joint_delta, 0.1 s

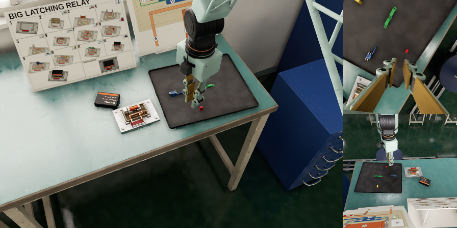R joints -2 49 110 2 21 71, 766 28 81, 1 1 -100, -95 -32 -1, 21. Torso joints 236. Camera 134 393 975, 54 -24 -81, -38 -92 2

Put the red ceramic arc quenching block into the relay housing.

R537498503483506674500
